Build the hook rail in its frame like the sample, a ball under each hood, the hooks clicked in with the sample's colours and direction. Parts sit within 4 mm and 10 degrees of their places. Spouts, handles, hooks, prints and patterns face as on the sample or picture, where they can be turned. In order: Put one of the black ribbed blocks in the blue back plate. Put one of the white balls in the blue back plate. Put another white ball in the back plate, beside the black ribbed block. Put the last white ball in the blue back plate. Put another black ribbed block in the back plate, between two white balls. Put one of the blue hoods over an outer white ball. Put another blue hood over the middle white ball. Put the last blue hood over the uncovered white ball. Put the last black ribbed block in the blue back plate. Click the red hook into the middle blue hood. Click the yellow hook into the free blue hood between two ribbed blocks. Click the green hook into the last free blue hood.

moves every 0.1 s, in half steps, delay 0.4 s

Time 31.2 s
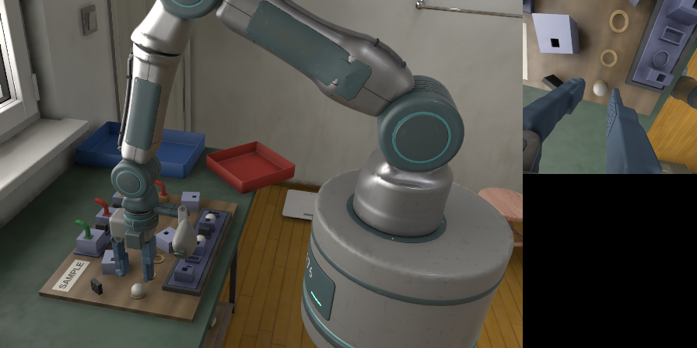C529 R450681445501600500598499483040e480526440

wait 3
R500516498
R500534498
R498542500
R496534500500500500483
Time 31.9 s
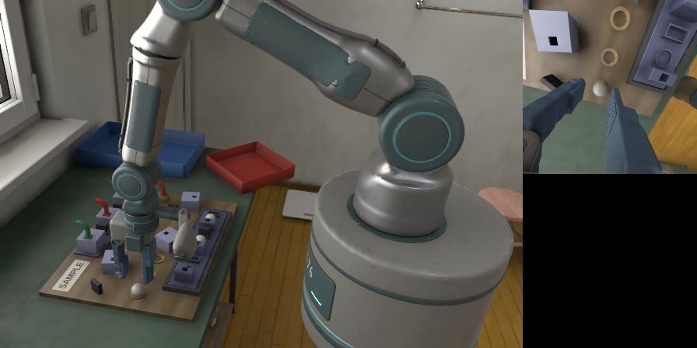C529 R450682445500600500599500483040e480527440

R500518500
hold
hold
R502494498
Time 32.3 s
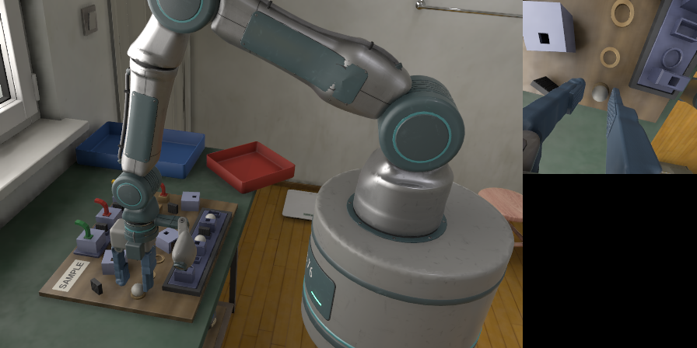C529 R449688445500600500599500483040e477532440

R502480498500500502495
R508460502
R529436517
R555426536
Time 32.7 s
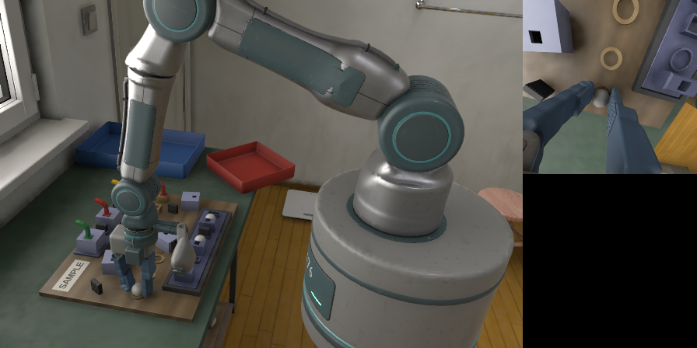C529 R449690445500600500598500483027e476535440

R580442553
R594470562
R588496557
R570512545
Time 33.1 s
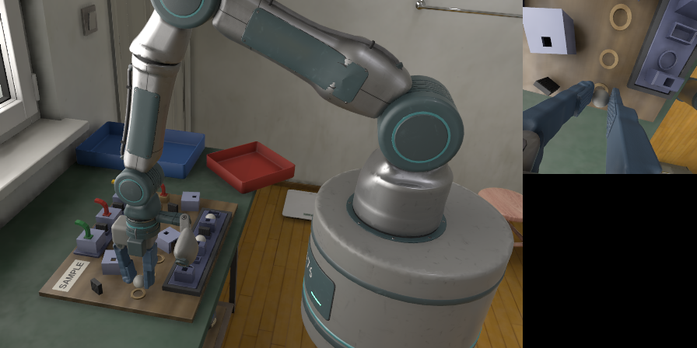C529 R451683447499600500599501483026e480527441

R545516526
R524514511
R510508504
R504504500
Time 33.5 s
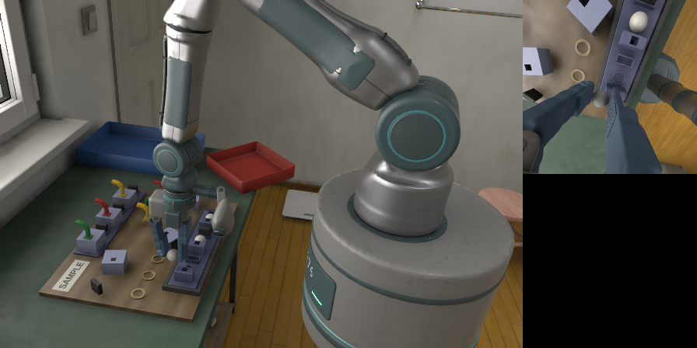C529 R469676459499600499599501483026e488518452

hold
hold
hold
hold
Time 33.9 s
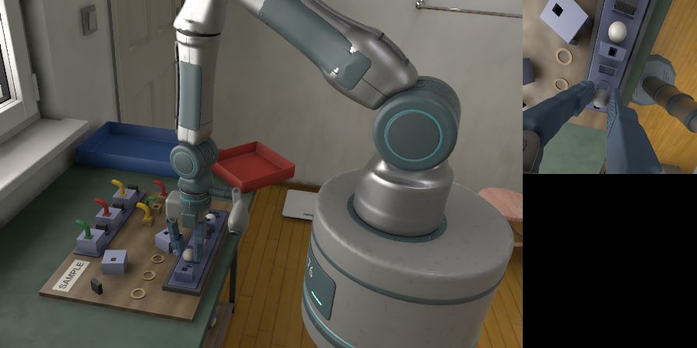C529 R475679463500600500598500483026e489520457

hold
R500510500
R500524500
R500530500
R502526498
R502520498
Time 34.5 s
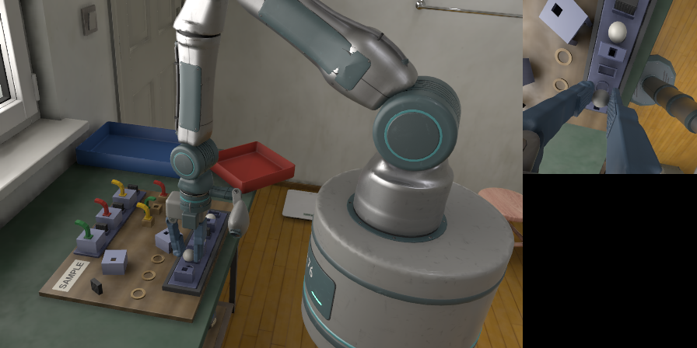C529 R475679463500600500598500483026e488521457

R502514498
R502508498500500500500
hold
hold
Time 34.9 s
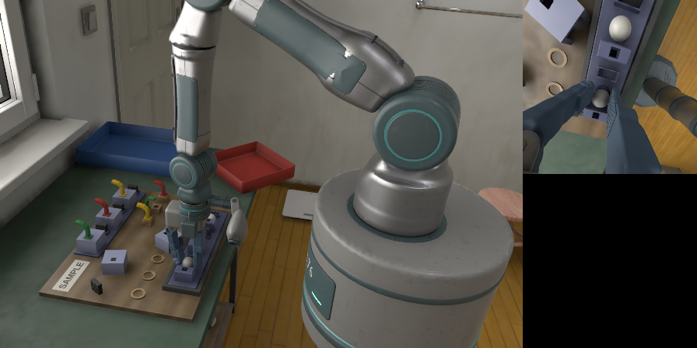C529 R474686463500600500599500483026e486526458

R504498500500500500510
R504496500500500500509
hold
R502498498
hold
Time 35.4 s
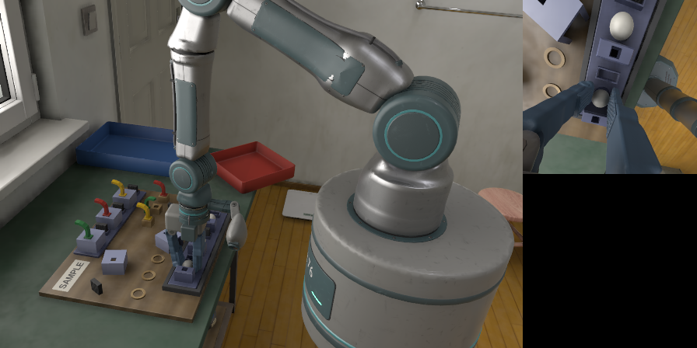C529 R474687463500600500599500483026e485528459

R504496498
R504488498
R504474498
R502458496
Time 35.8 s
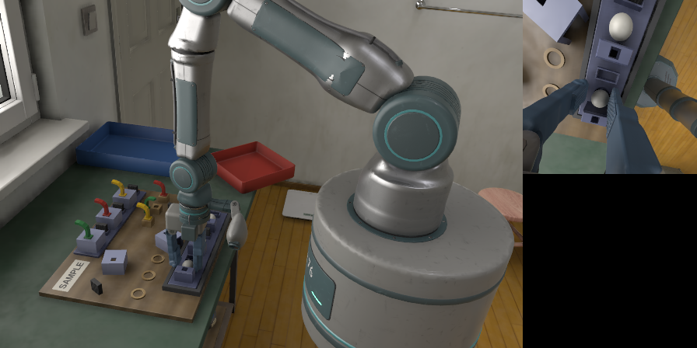C529 R474687463500600500599500483035e485528459

R496430496500502500500
R484410491500506500504
R457412480500514500500
R427434469500522500500
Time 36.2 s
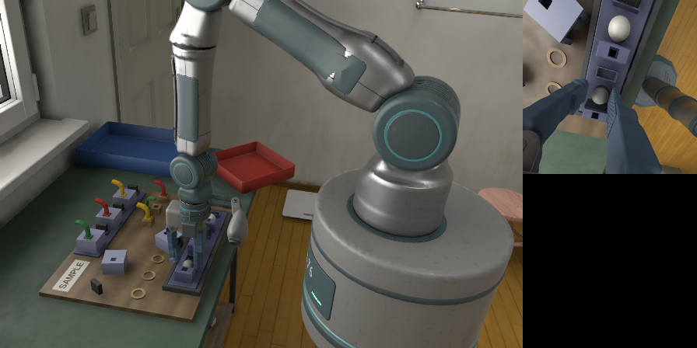C529 R475684463500600500598500483035e486526458

R407466460500526500500
R400496458500530500500
R400520458500530500500
R404532458500530500500
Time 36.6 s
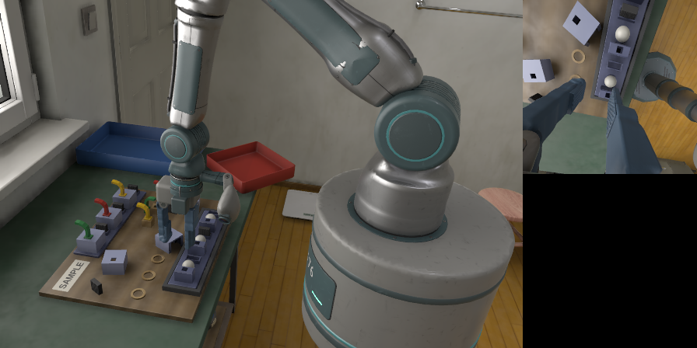C529 R468667460500600500597500476039e492512452

R408542458500528502500
R411548460500526504500
R427550469500522502500
R447544476500518502500
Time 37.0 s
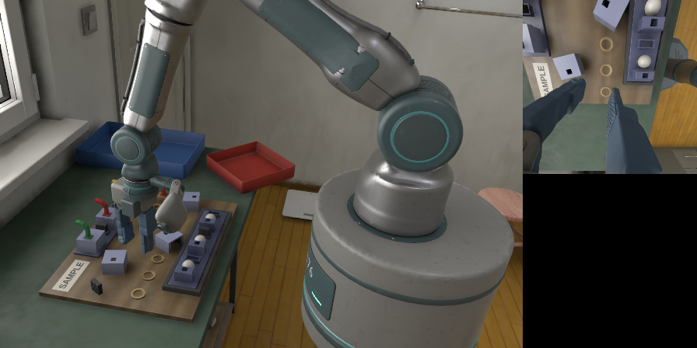C529 R447668452501600500589499455039e487515443

R468530487
R486516493500504504500
R496506498
R500502498
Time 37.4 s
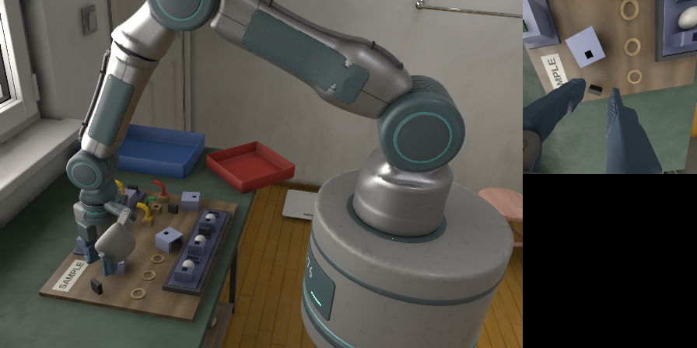C529 R429678445501600501580499440039e478530437

hold
hold
hold
hold
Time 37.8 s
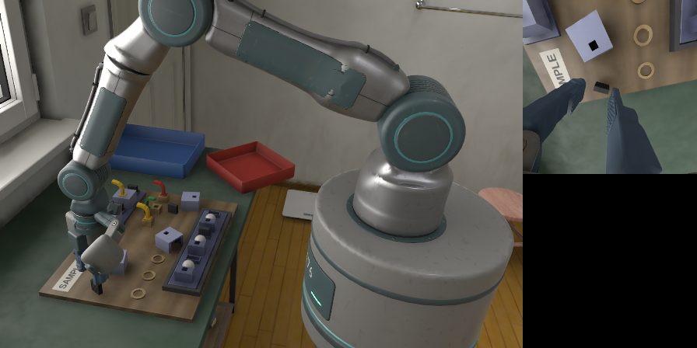C529 R426682443500600500578500437039e475535436

hold
R504512498
R504528498
R502534500
R498528502500500500480
R500516500
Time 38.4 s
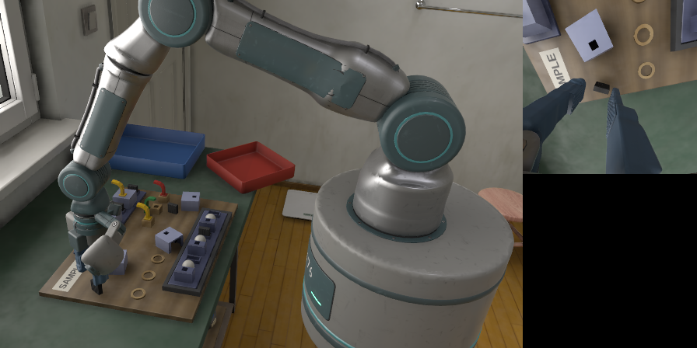C529 R426682443500600500578501437039e475536436

hold
hold
R504494500
R508480502
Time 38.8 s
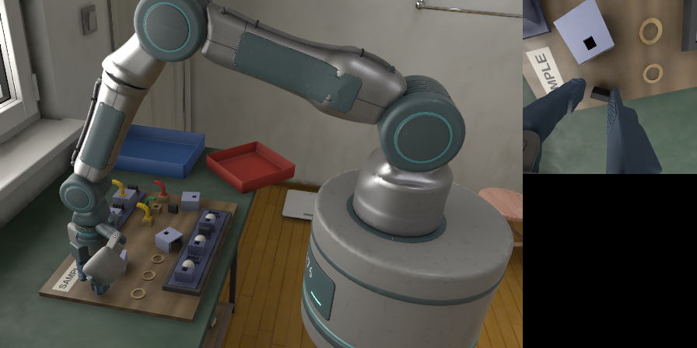C529 R426689444500600500578500437036e473541436

R518464507500496500490
R543452522500488500500
R573450537500480500500
R592456548498474500500
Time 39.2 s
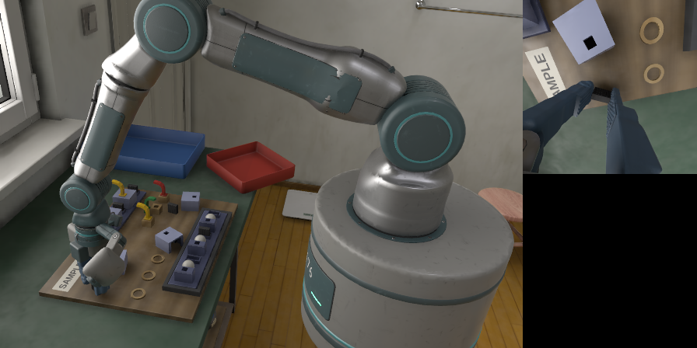C529 R426689444500600500578500437027e473542436

R600464552500472498500
R604474554500472498500
R604482554500470498500
R604490554500470498500
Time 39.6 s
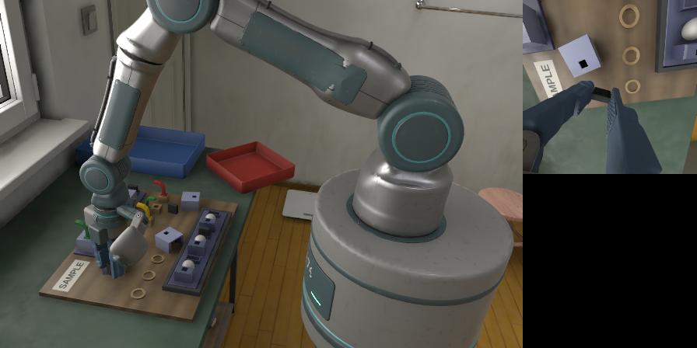C529 R436680449499600500584501446027e478531440

R602496552502472498500
R588506545502476498500
R571516535500480498500
R541518520500488498500
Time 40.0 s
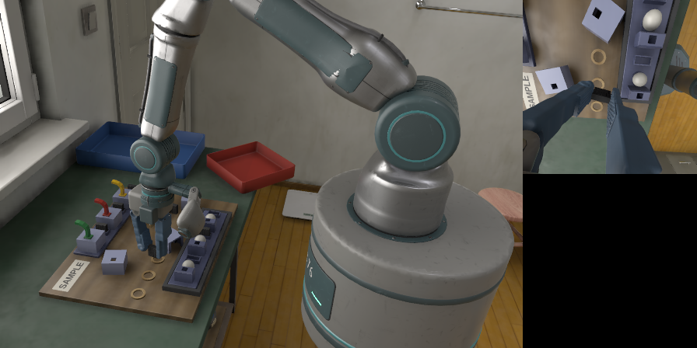C529 R458675461499600499594500466027e486521450

R520514509500494500500
R506508500
R504502500
R502500500
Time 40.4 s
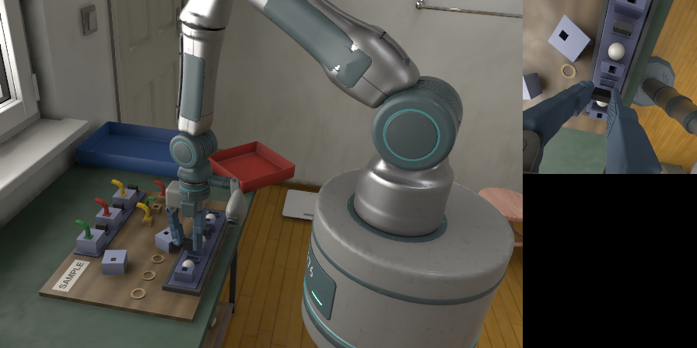C529 R475677470500600499598500481027e491519461

hold
hold
hold
hold
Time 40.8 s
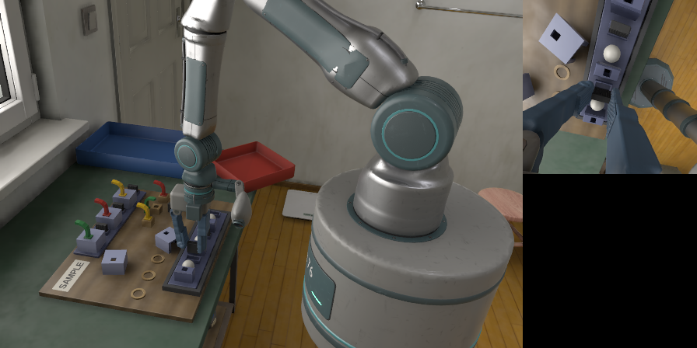C529 R476679471500600500599500483027e491521463

R502508498
R502518500502502500500
R500522500
R500518498
R502518498
R504518498500500500500
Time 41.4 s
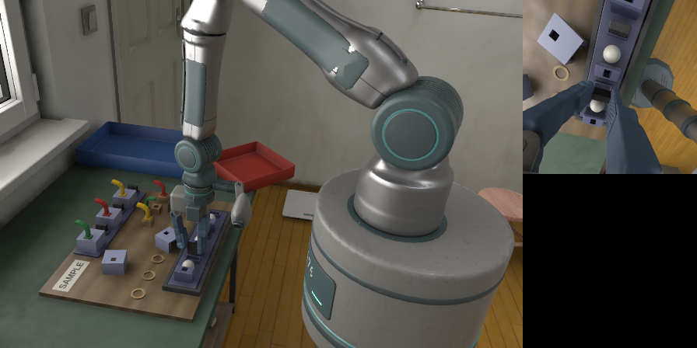C529 R476681471500600500599500483027e491522463

R502518500
R502518498500500498500
R502516498
hold
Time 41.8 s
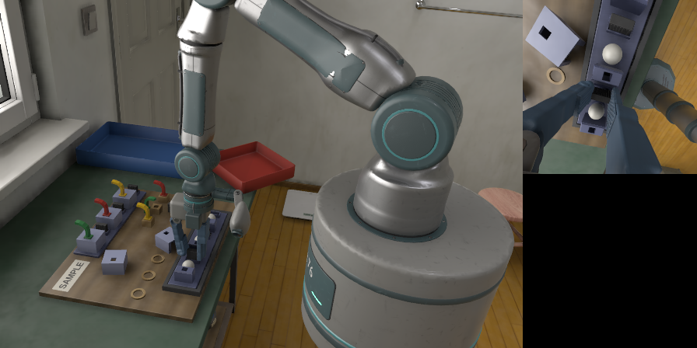C529 R476685471500600500598500482027e488526464

hold
R502506498
R502498498500500500510
R502498498500500502508
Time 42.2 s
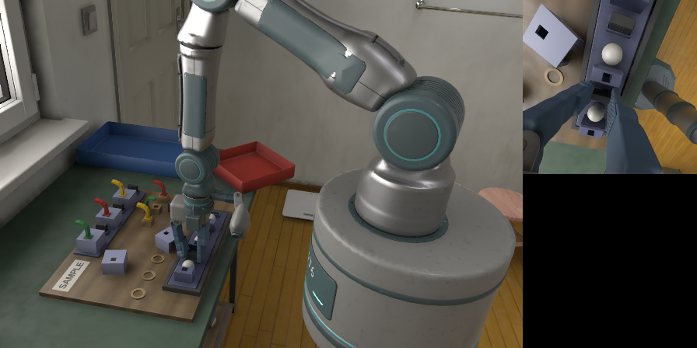C529 R476686471500600500598500482027e488528465

hold
hold
R502496498
R504494498
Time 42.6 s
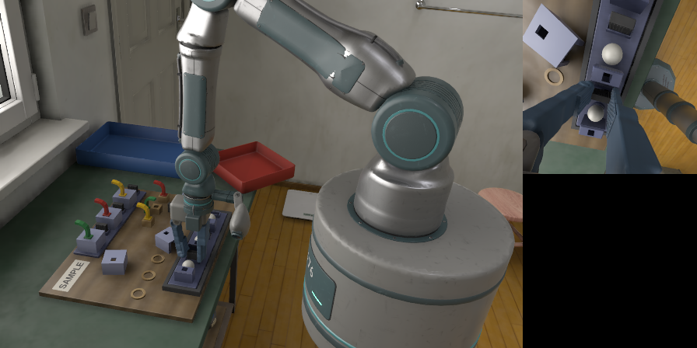C529 R476686471500600500598500482027e488528464

R504488498
R504474498
R498458498500498500526
R474440493500494500500
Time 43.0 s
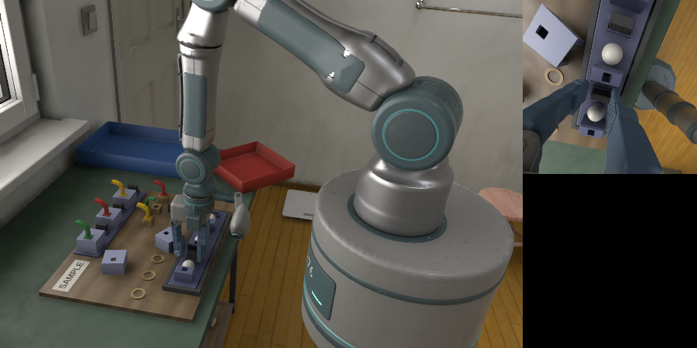C529 R476686471500600500598500482035e488528464

R442432488500490500500
R411450482500484500500
R393482480498480500500
R385508479498480500500
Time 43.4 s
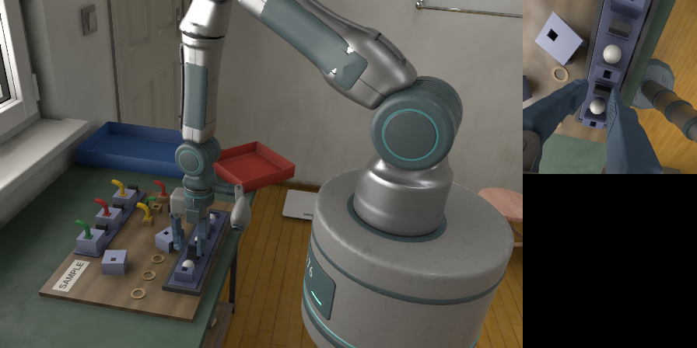C529 R475680471500600500599500483041e490523463

R387520480500480500500
R403528482500482502500
R425530485500486502500
R456524492500492502500
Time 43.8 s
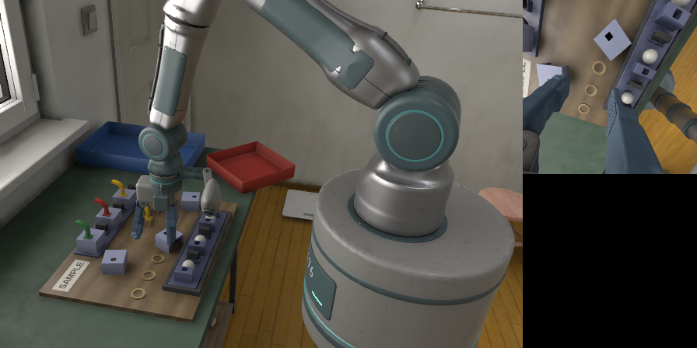C529 R456672467500600500600500495061e489518455

R480516495
R494508498
hold
hold
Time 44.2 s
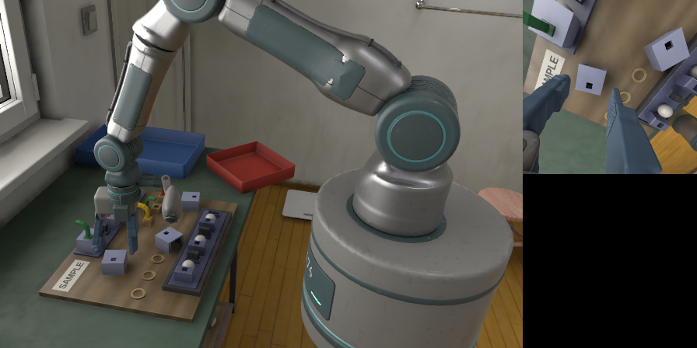C529 R436678464501600500600499507061e481530450

hold
hold
hold
hold
R504518498500498500500
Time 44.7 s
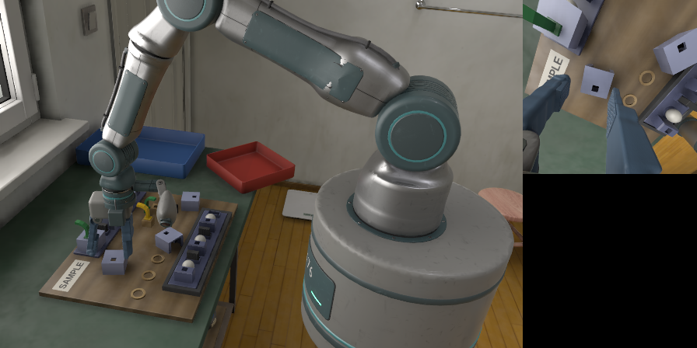C529 R434680464500600500600500507061e479533450

R502536498
R500544498
R498536498500500502478
R500520498
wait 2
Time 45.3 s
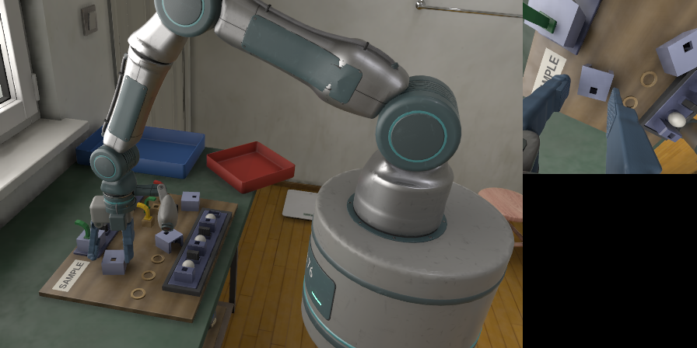C529 R435684464501600500600499508061e478536450

hold
hold
R504494498
R506482498
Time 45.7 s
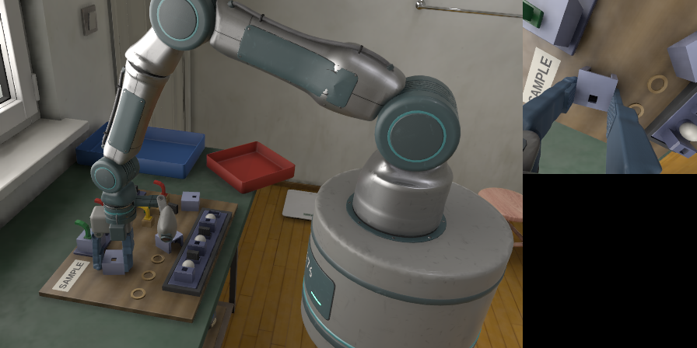C529 R434690464500600500600500508048e477541451

R516464497502502500500
R544446490502508500500
R575438481500512500500
R597444478500516500500
R607456476500518498500
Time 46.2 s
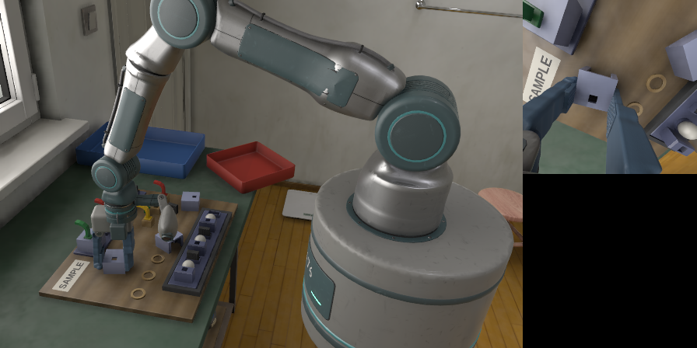C529 R434689464500600500600500508048e477539451

R611468474498520498500
R611480472498520498500
R597496476500516498500
R575510483500512498500
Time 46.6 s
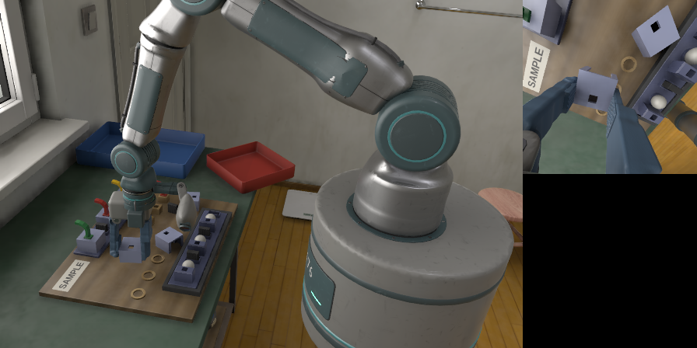C529 R448677461499600501600501500048e483525449

R544516490
R520514495500504498500
R508508496
R502502498500500500500
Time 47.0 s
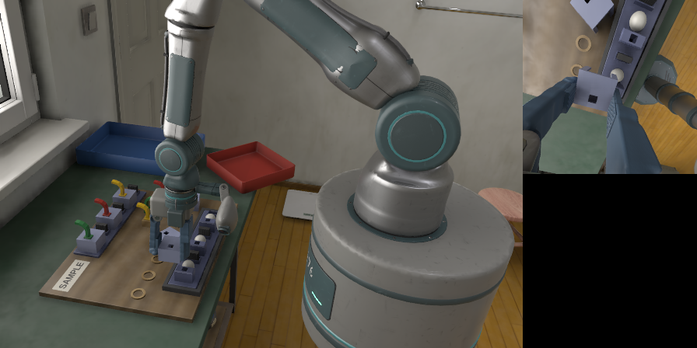C529 R470673455499600500599501486048e489516449

hold
hold
hold
hold
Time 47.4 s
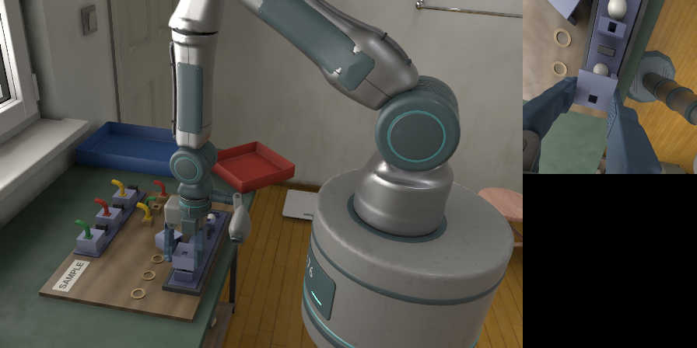C529 R476677454500600500598500483048e488518450

hold
R502506498
R502514498
R502520498500500498500
R502522498
R502526498500500498500
R502534498
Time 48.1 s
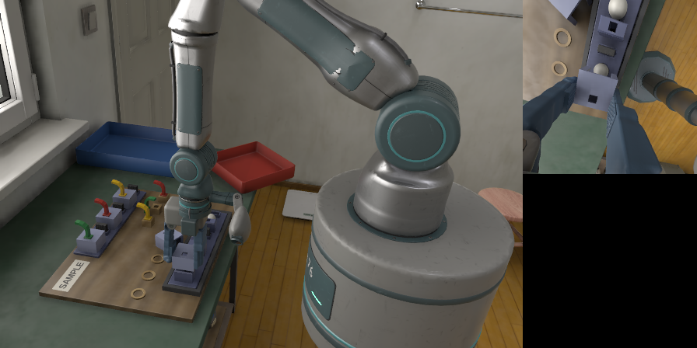C529 R476677454500600500599500483048e487519450

R502540500
R502540500498500496500
R502536498
R502532498500500494500
